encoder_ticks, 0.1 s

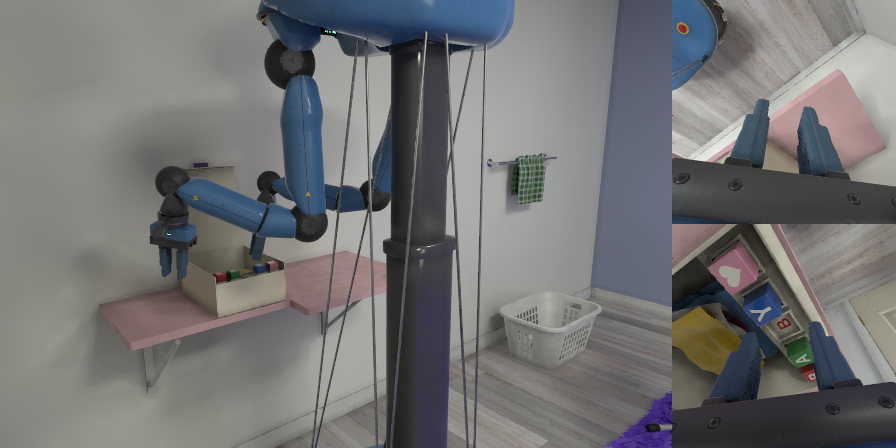R joints -45 14 89 5 -90 -24, 425 146 164, 9 22 -97, -93 36 0, 47. L joints 62 -10 127 11 -110 -107, 263 457 211, 19 0 -98, 75 64 15, 30. Torso joints 824. Base. Camera -843 839 556, 76 -61 -21, -63 -78 -1
1540,2212,3060,2108,1018,1779,47,2750,1932,3487,2172,793,827,30,824,0,0,2048

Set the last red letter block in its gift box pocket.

1563,2186,3102,2095,997,1801,47,2750,1931,3488,2172,793,826,30,824,0,0,2048
